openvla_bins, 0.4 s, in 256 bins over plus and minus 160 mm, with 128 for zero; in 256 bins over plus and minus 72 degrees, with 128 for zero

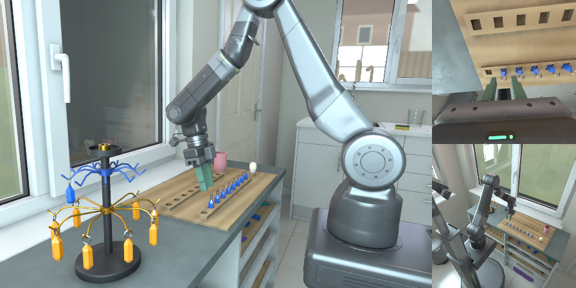R -27 122 893, 21 97 9, 42 -17 89, 32. Base. Camera 381, 3 -98 -19

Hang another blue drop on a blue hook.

134 162 130 128 128 128 75 128 128 128
